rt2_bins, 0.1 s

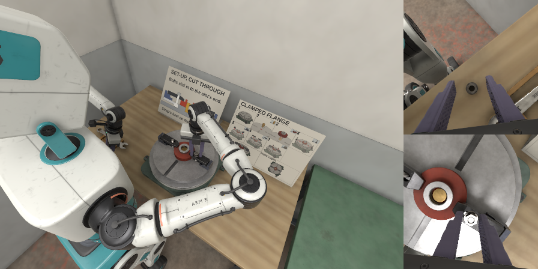R 436 -155 166, 0 0 -100, 51 -86 0, 29. L 208 236 51, -36 18 -91, 44 90 1, 54. Base. Camera 59 -430 862, 53 36 -77, 61 -79 6

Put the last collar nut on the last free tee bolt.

0 128 128 128 128 128 172 197 128 128 128 128 128 128 148 128 128 128
